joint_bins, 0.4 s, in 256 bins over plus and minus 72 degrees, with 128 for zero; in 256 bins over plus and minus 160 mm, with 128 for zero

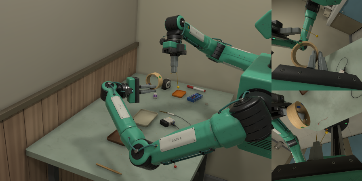R joints 85 35 -59 106 -65 101 97, 485 -84 395, -25 37 -89, -35 -90 -27, 0. L joints 53 9 -39 70 -50 98 -150, 562 -42 300, -67 -74 0, -15 14 -98, 8. Torso joints 689. Camera -55 1201 891, 45 -80 -40, -86 -51 5

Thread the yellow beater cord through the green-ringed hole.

128 129 128 126 129 128 122 0 129 123 126 124 126 126 127 1 130
